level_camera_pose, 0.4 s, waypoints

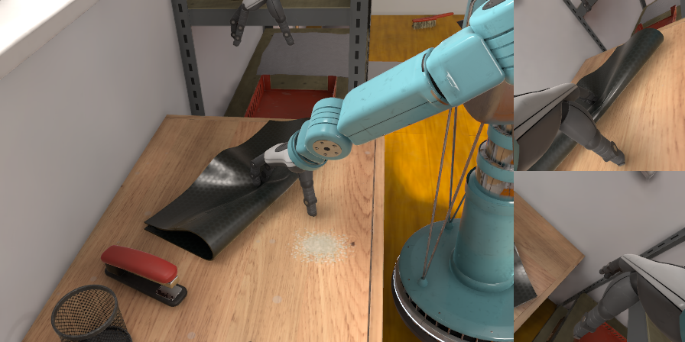R -22 449 1074, 0 100 0, -98 0 20, 96, tips 15 -12 123, 21 106 124, 4 106 125. L 8 593 718, -3 100 3, 69 4 -72, 96, tips 15 10 124, 21 -113 121, 5 -115 122. Camera 1411, -5 60 80, 100 8 0
R495612519500600500402500520096t500500500i500500500m500500500 L502648429497600503569504428096t500500500i500500500m500500500

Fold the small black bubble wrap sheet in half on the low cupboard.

L505648426497600503569504428096i500508503m500510503
